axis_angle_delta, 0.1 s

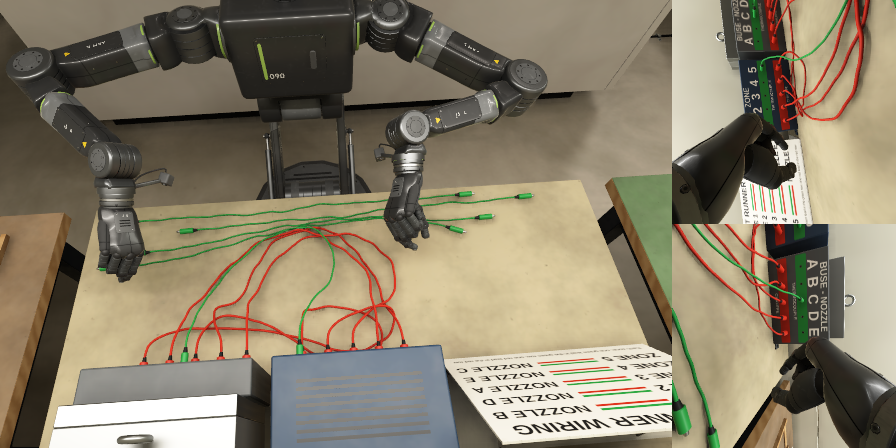R 537 -371 107, 40 -52 -75, 84 54 7, 11, tips 15 28 124, 15 66 126, 7 43 74, -10 41 66, -22 39 59. L 511 244 109, 59 51 -63, -68 73 -5, 11, tips 15 -29 124, 16 -66 125, 6 -43 74, -10 -41 66, -21 -39 59. Base. Camera 881 63 887, -47 1 -88, 6 100 -2

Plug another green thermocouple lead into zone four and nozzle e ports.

right position: -2.6 -2.9 -1.3; rotation: 0.03 0.17 -0.99 10.7; gripper: 1.1; thumb: 0.0 0.0 0.0; index: 0.0 0.0 0.0; middle: 0.0 0.0 0.0; ring: 0.0 0.0 0.0; little: 0.0 0.0 0.0
left position: -3.2 4.6 -1.3; rotation: -0.27 0.42 0.87 9.2; gripper: 1.0; thumb: 0.0 0.0 0.0; index: 0.0 0.0 0.0; middle: 0.0 0.0 0.0; ring: 0.0 0.0 0.0; little: 0.0 0.0 -0.1
base: 0.0 0.0 0.0
